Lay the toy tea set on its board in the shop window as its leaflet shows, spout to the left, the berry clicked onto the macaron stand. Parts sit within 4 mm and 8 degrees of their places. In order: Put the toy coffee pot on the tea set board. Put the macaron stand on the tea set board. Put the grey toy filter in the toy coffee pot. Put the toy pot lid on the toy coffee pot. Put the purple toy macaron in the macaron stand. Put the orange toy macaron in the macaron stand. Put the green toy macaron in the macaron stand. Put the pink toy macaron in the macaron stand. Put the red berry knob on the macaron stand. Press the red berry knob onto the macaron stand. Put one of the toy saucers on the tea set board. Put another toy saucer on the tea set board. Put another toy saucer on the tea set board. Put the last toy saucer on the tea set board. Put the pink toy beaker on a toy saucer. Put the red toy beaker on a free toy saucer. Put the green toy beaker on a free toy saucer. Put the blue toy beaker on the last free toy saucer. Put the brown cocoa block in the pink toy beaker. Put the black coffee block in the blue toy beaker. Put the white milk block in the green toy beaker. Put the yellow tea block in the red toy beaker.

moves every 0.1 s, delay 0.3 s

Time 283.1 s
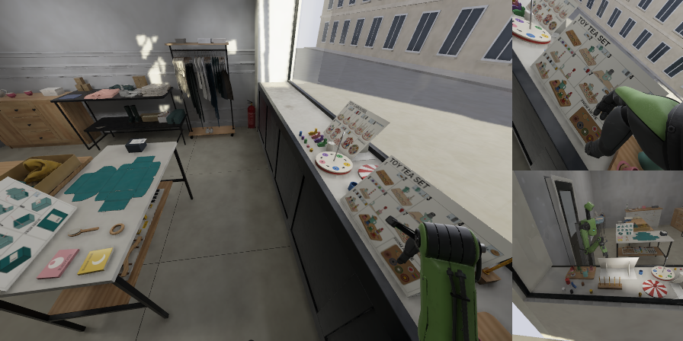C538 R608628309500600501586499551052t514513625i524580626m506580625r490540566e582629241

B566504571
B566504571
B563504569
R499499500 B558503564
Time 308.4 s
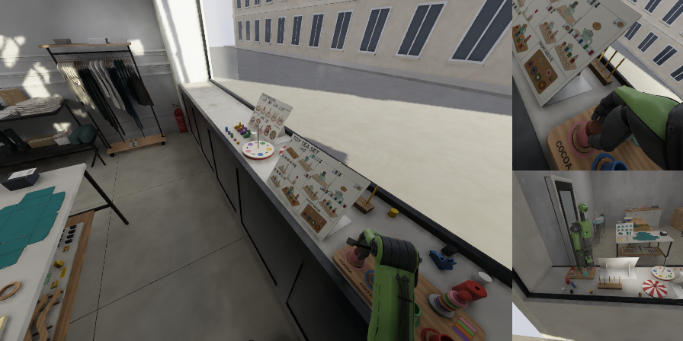C539 R588650320500600500556500583027t514525624i524566626m507567626r490544555e560638237

Rt501496500r500497506
Rr500498507
Ri499501500r500499506
Rr500499505
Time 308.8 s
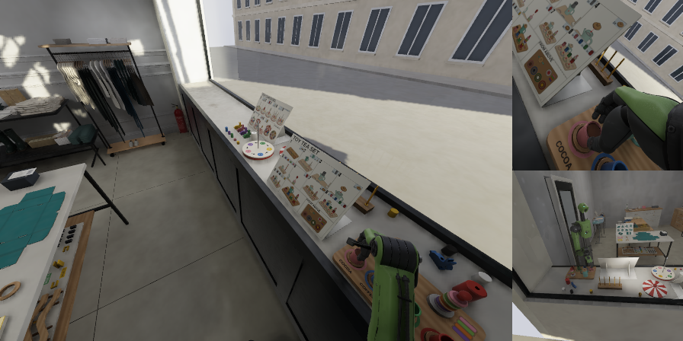C539 R588650320500600500556500583036t514520624i524571626m507572625r490543556e560638237

hold
R500498500
R500491500
R500481500
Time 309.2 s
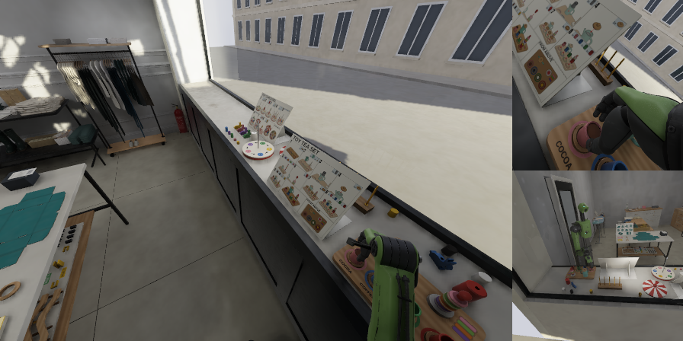C539 R588650320500600500556500583042t515518624i524576625m507575625r490540564e560638237

R500468500500501500500
R501459500500502500500
R505453499500504500500
R511454497499507500500
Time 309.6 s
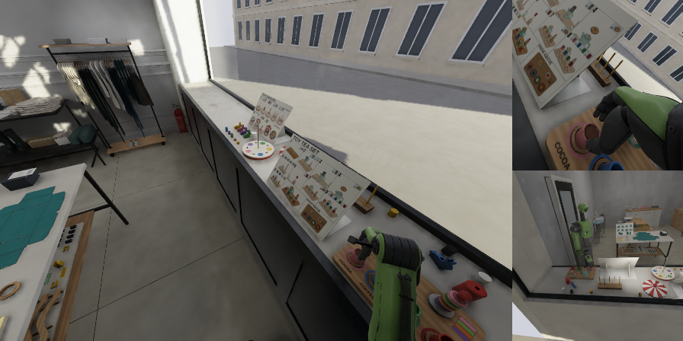C539 R588644320500600500556500583042t515518624i523576625m507575625r490540566e561637241

R521469493499512500500
R530486489500516500500
R535500487500518500500
R536505487500519500500
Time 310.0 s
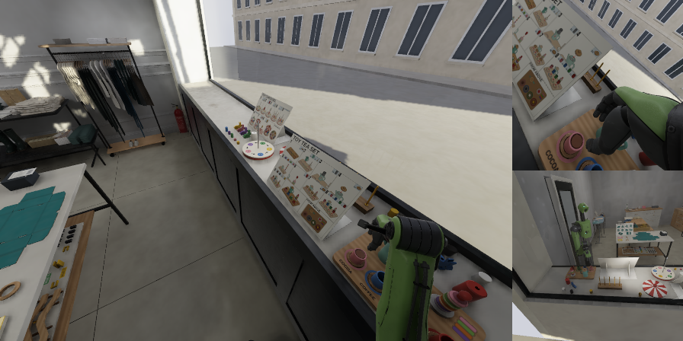C539 R590628319500600500561499579042t515518624i523576625m507575625r490540566e567632249

R536507488500519500500
R536507488500518500500
R536508488500518500500
R537508487500518500500
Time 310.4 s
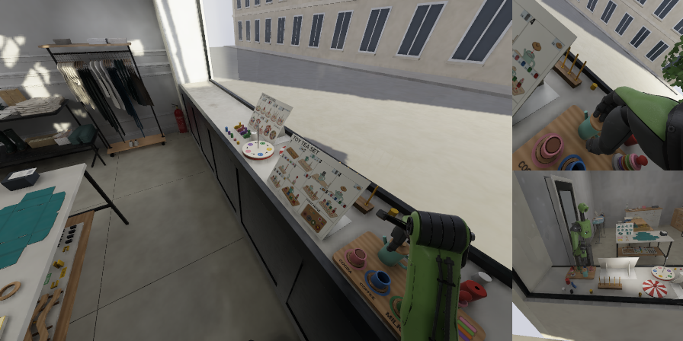C539 R603625315500600500578500562042t515518624i523576625m507575625r490540566e577628247

R538508486500518499500
R538507486500518499500
R538508486500518500500
R538508487500518500500
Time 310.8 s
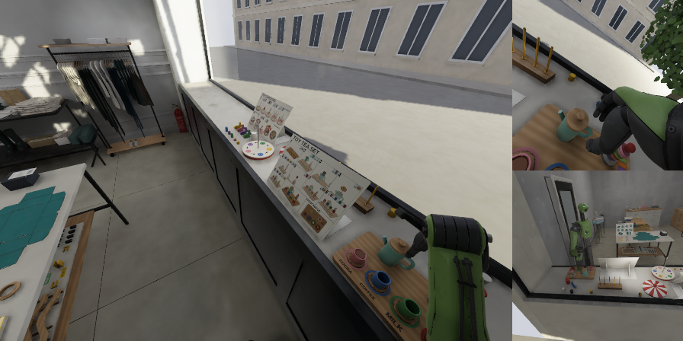C539 R618629310500600500592500540042t515518624i523576625m507575625r490540566e586625241

R539508485500518500500
R538508483500518499500
R536508481500518499500
R533508480500518499500
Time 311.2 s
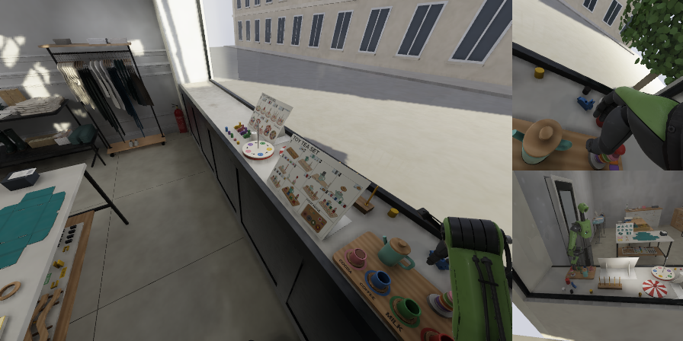C539 R636633304499600500599500511042t515518624i523576625m507575625r490540566e595619237

R530508478500518500500
R527509477500518500500
R526509477500518499500
R526508476500518499500
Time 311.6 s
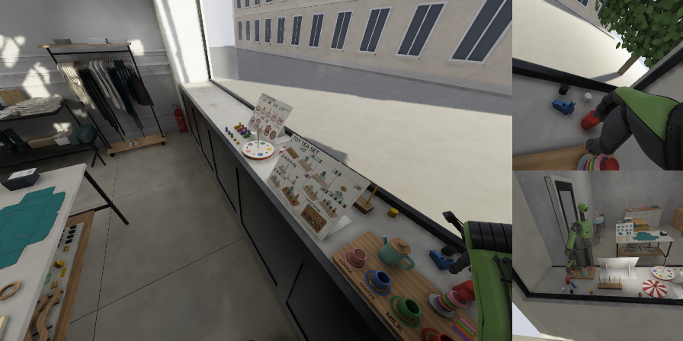C539 R649636297500600500599500488042t515518624i523576625m507575625r490540566e599616236

R527508475500518500500
R528509475500518500500
R529510473500518500500
R530510472500517500500
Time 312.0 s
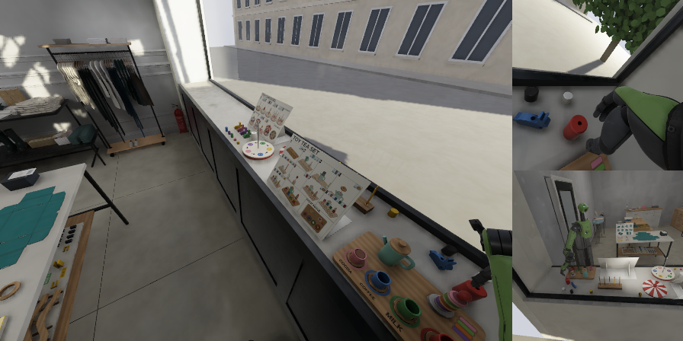C539 R660640288500600500593500463042t515518624i523576625m507575625r490540566e602612234

R530510473500514499500
R527509475500511499500
R521507480500507499500
R514504486500504500500
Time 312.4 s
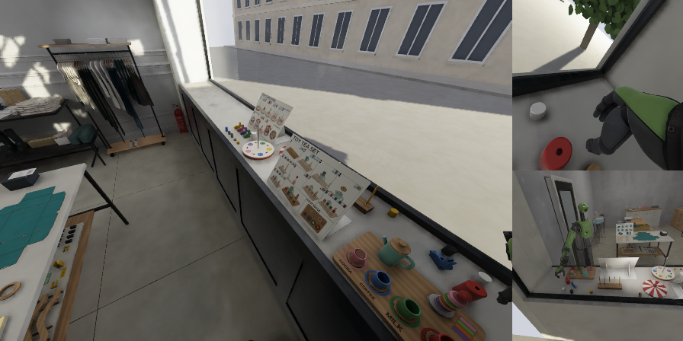C539 R672644277500600500580500441042t515518624i523576625m507575625r490540566e606607234

R507502492500502500500
hold
hold
hold
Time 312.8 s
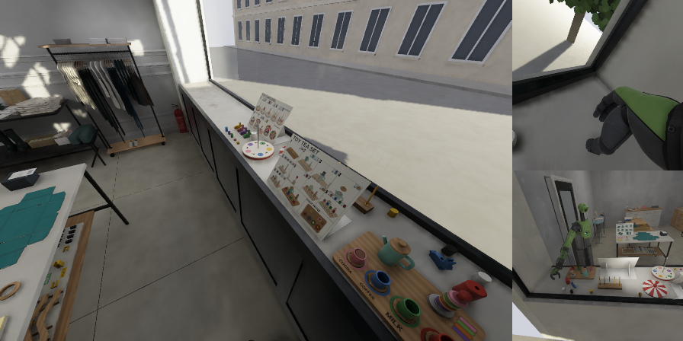C539 R681647269500600500573500432042t515518624i523576625m507575625r490540566e609603235

hold
B509500505
B524500514
B540501524
R501503508 B551501531
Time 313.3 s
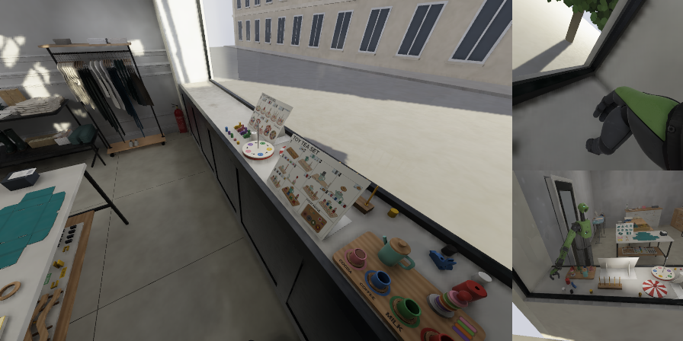C539 R682647268500600500572500431042t515518624i523576625m507575625r490540566e609603236

B556502533
B555502532
R498498498 B547501527
B534501518
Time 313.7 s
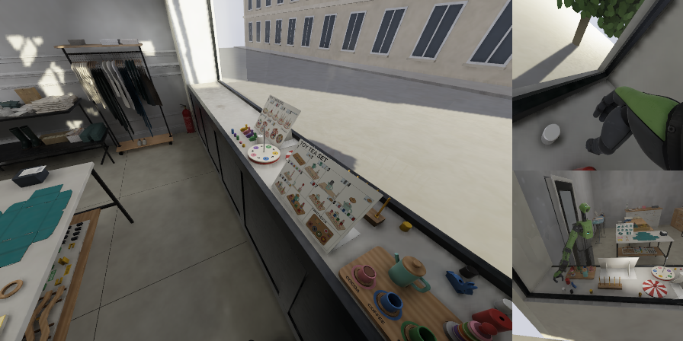C539 R682647269500600501573500431042t515518624i523576625m507575625r490540566e609603235

R499498496 B517500510
hold
hold
hold
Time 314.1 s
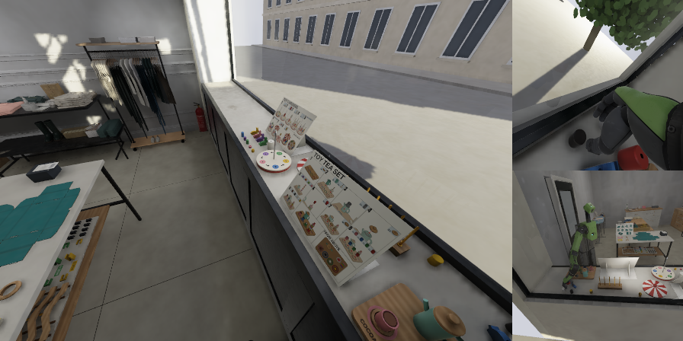C539 R682647268500600500572500431042t515518624i523576625m507575625r490540566e609603233

hold
R501501503
hold
hold
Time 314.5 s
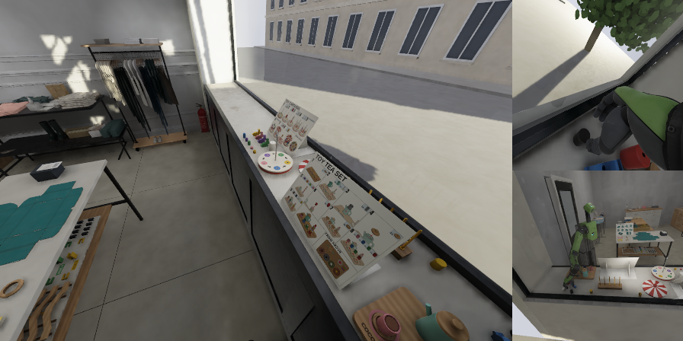C539 R682647268500600500572500431042t515518624i523576625m507575625r490540566e609603235

hold
hold
hold
R500510500500499500500
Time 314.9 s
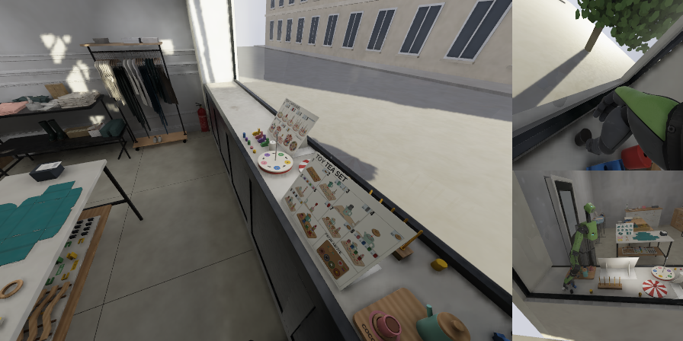C539 R682647268500600500572500431042t515518624i523576625m507575625r490540566e609603234

R500519498500497500500
R500527498499496500500
R500528499500495500500
R499523500500495500500
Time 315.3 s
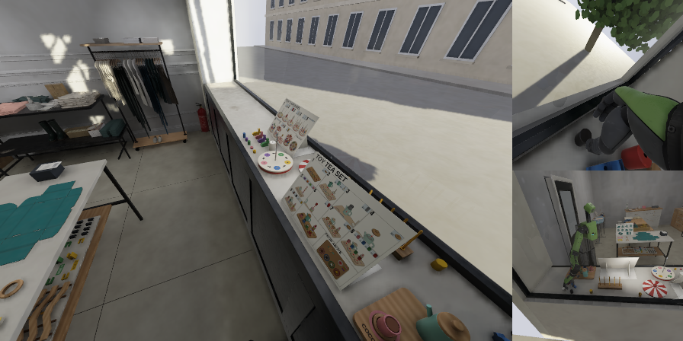C539 R682650268500600500573500432042t515518624i523576625m507575625r490540566e608604234

R499516500500496500500
R500509500500497500500
hold
hold
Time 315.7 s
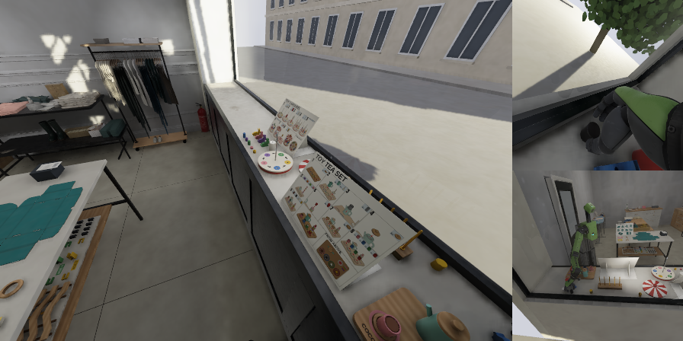C539 R682659267500600500577500436042t515518624i523576625m507575625r490540566e607607234

hold
Rt500505500i500495500m500495500
hold
Rt500505500i500495500m500495500
Rt500504500i500495500m500495500
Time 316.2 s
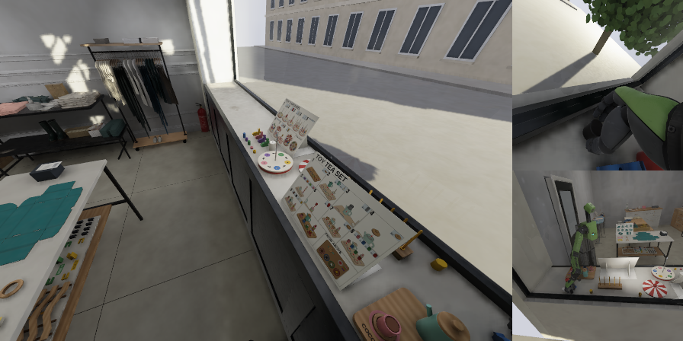C539 R682661267500600500579500438041t515519624i523575626m507575625r490540566e606607234

R500500500t500504500i500495500m500495500
Rt500504500i500495500m500495500
Rt499500500i500495500m500499500
Rt500502499i500499499m499498499
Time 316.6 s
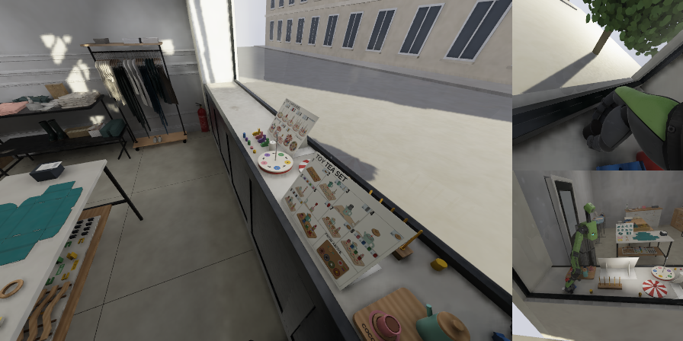C539 R682661267500600500579500438030t515524624i523569626m507569626r490540566e606607234

Rt500508498i500497499m499496498r500501499
Rt501513497i499496499m500494498r500500497
R499495500500502500500t501510498i499497499m500496499
R499487500500504500500i499496499m500495499r500500497
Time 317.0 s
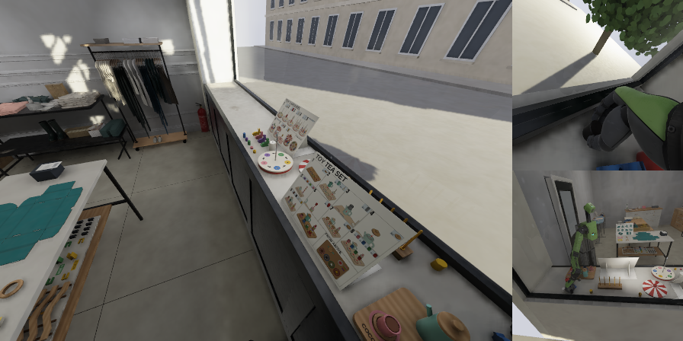C539 R682661267500600500579500438027t515524624i524566625m506567625r490540566e606607234

R498477502500505500500m500495498r500500497
R494468505500505500500t501509498r500500497
R485465514500501500500t501510498r500500497
R475469524500494500500t500511498i500495499m500495498r500501497
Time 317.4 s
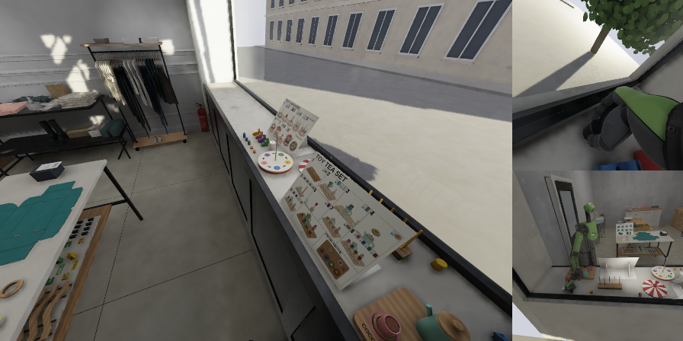C539 R682657268500600500576500435025t515526624i523566625m506566626r490540562e607606234

R468477529500488500500t500512497m500494498
R468484529500484500500t500513497i499494498r500501498
R470488528500483501500r500501498
R472490526500482501500t501512497
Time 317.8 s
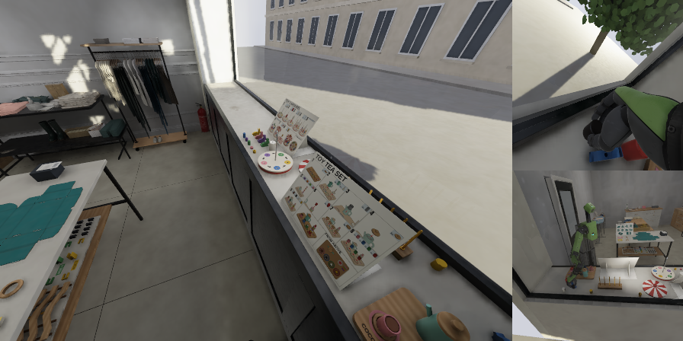C539 R675645275500600500578500438025t515526624i524566625m506566625r490541559e607606234

R474490525500482501500r500501499
R475491525500482501500
R475491525500482501500
R476490524500482500500
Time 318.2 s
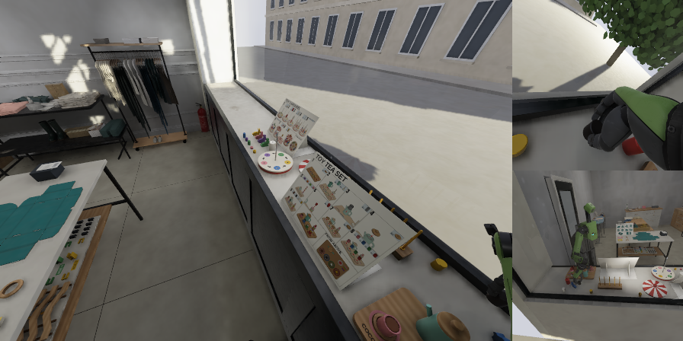C539 R663640286500600500591500459025t515526624i523565625m507566625r490542556e604610233

R476490524500482500500
R475490524500482500500
R474490525500483500500
R474490525500483500500
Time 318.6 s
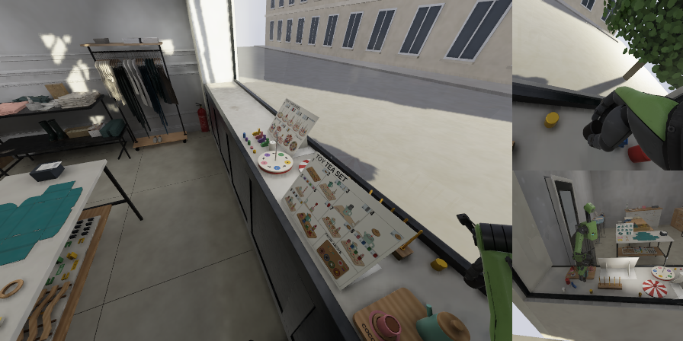C539 R652635296500600500599500487025t515526624i523565625m507566625r490542556e600614236

R474490526500482500500
R474490526500482500500
R473490526500483500500
R472489527500483500500
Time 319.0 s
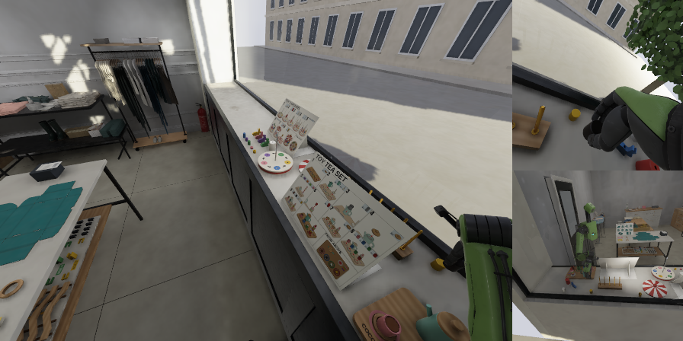C539 R641631306500600500599500512025t515526624i523565625m507566625r490542556e596617241

R473489527500483500500
R474490526500484500500
R477491522500486500500
R482493517500489500500
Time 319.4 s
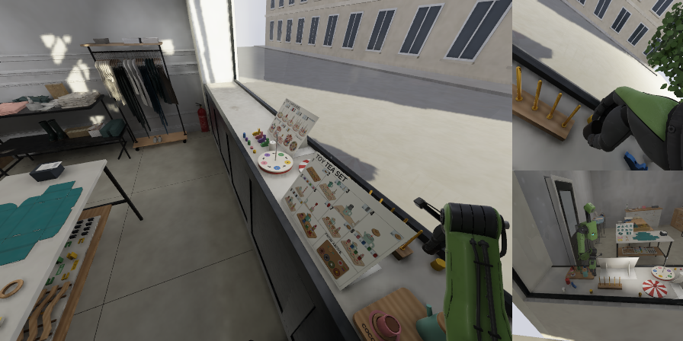C539 R632627316500600500594500534025t515526624i523565625m507566625r490542556e592619246

R488496511500493500500
R494499505
hold
hold
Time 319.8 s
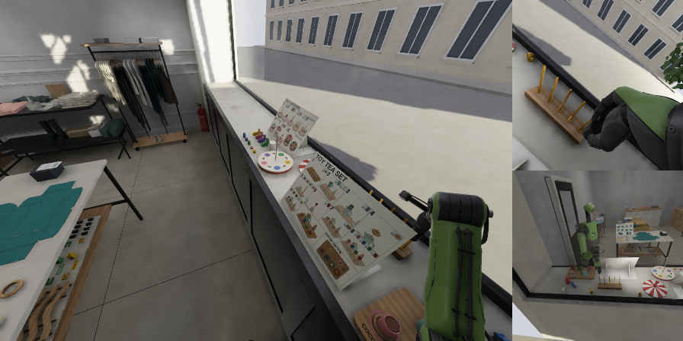C539 R624624324500600500586500551025t515526624i523565625m507566625r490542556e587619253

B500500499
B498500491
B494500477
B489500460
R501499496 B485501445
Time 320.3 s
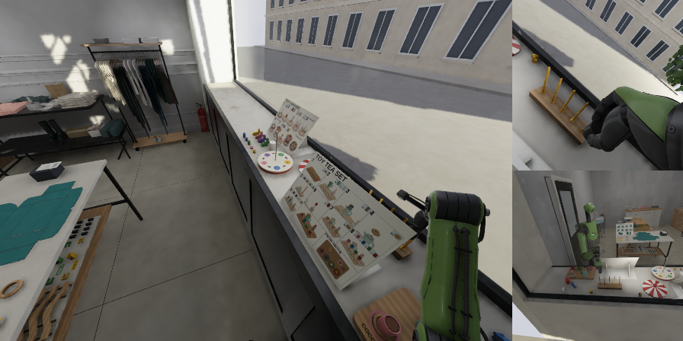C539 R623624324500600500585500552025t515526624i523565625m507566625r490542556e586619254

B482501434
B481501428
R499499500 B480501427
B481501428
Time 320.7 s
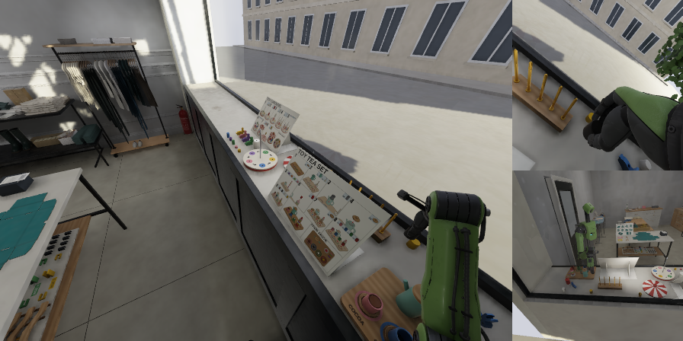C539 R623624324500600499586500552025t515526624i523565625m507566625r490542556e585619257

B482501435
B486501447
B489501461
R499500502 B494500479
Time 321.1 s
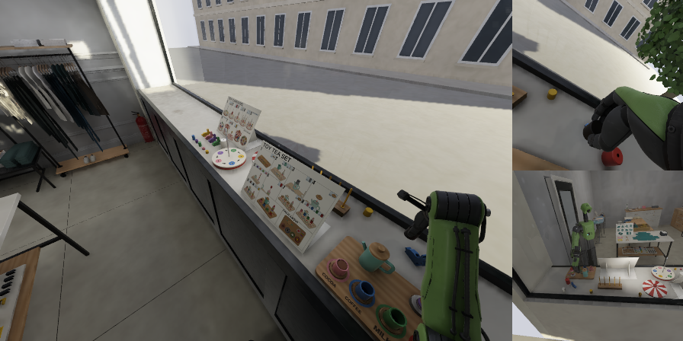C539 R623624324500600500586500552025t515526624i523565625m507566625r490542556e585619257

R499501503
hold
hold
R500500500
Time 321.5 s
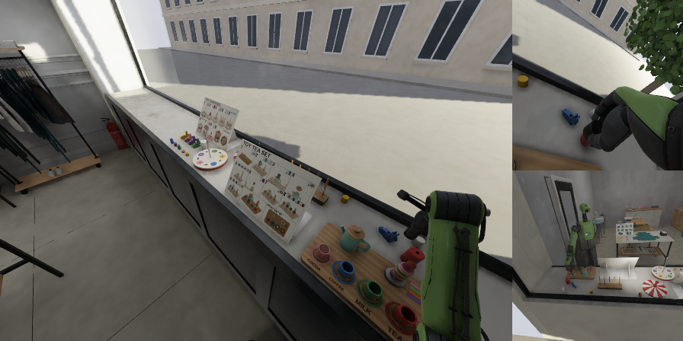C539 R623624324500600500586500552025t515526624i523565625m507566625r490542556e586619255

hold
hold
hold
hold
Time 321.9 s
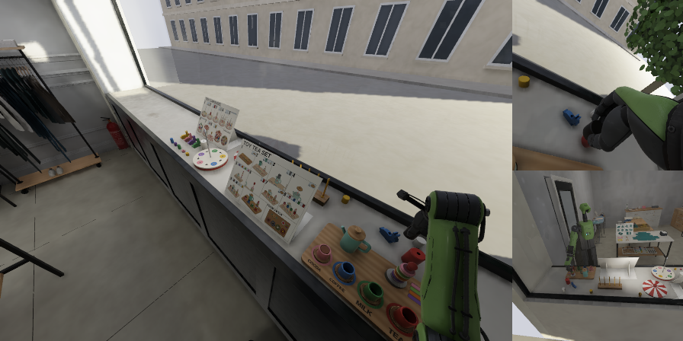C539 R623624324500600500586500552025t515526624i523565625m507566625r490542556e586619254

hold
hold
R491503497500498500500
R481506494500496500500
R471510490500494500500
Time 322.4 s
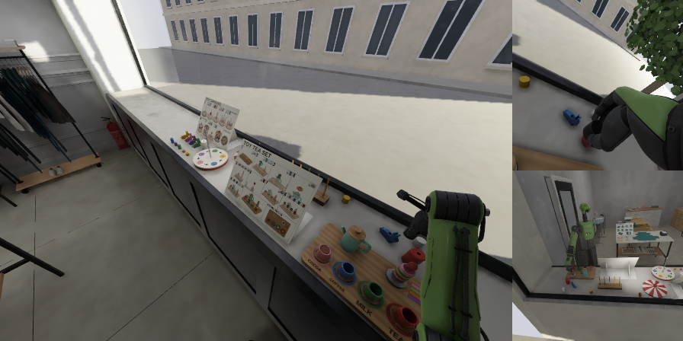C539 R623624324500600500586500552025t515526624i523565625m507566625r490542556e586619254

R464512488500491500500
R458515486500488500500
R454516485500487500500
R453516485500485500500
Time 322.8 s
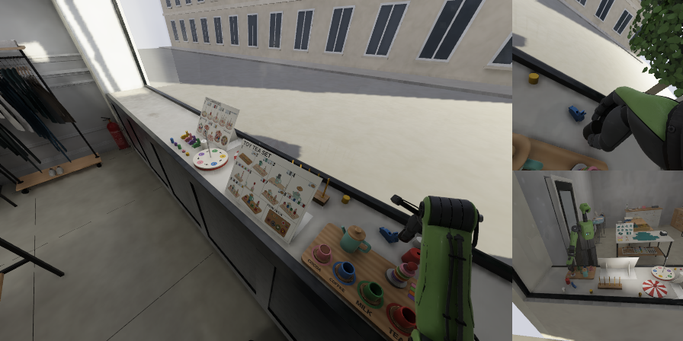C539 R616626322500600500583500556025t515526624i523565625m507566625r490542556e582623251

R454515485500484500500
R455515486500484501500
R457515487499484501500
R462513488499486501500
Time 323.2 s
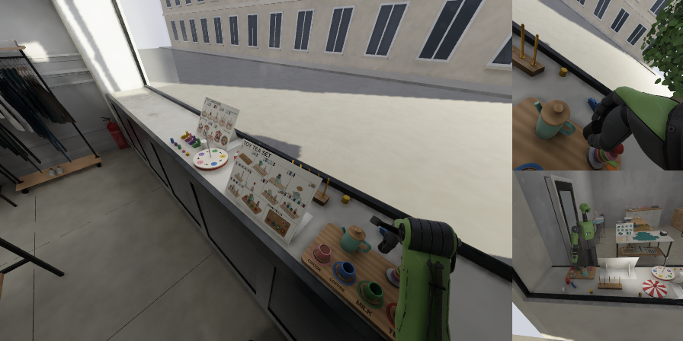C539 R598632316501600500571499570025t515526624i523565625m507566625r490542556e572632243

R468511490500488500500
R476508493500491500500
R484506496500493500500
R491503498
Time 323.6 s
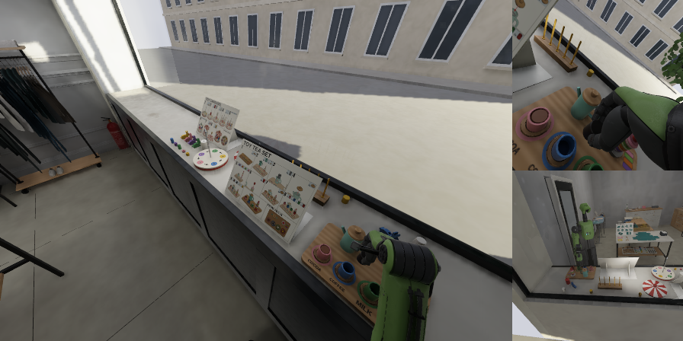C539 R581638310500600500554500584025t515526624i523565625m507566625r490542556e558639236

R495502499
hold
hold
R500500500499500500500
